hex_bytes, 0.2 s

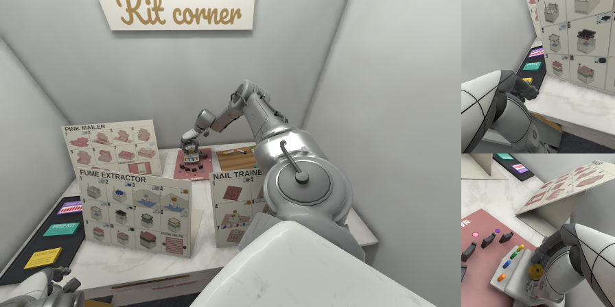R -232 594 692, 0 100 1, -99 0 -13, 30, tips 15 27 134, 26 74 136, 7 74 135, -11 43 71. L -411 527 58, 0 100 0, 80 0 -61, 104, tips 9 10 133, 25 -112 135, 6 -113 135, -11 -113 131. Base. Head -53 41. Camera 660, 0 66 75, 100 0 0

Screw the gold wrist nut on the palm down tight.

800800800800800800C9980E8357FB8007C48008007BF803800800800800800800800800800000800800800800800800800800800800800800800800800800800
